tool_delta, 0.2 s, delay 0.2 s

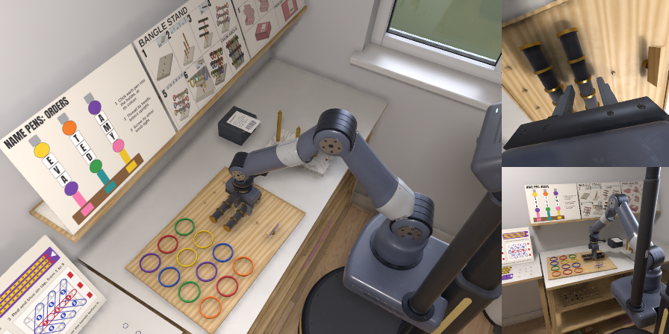R -23 1231 836, 0 100 0, 81 0 -59, 45. Base. Camera 2078, 0 77 64, 100 0 0

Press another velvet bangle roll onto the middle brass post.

R500500513500500500500 B500500500
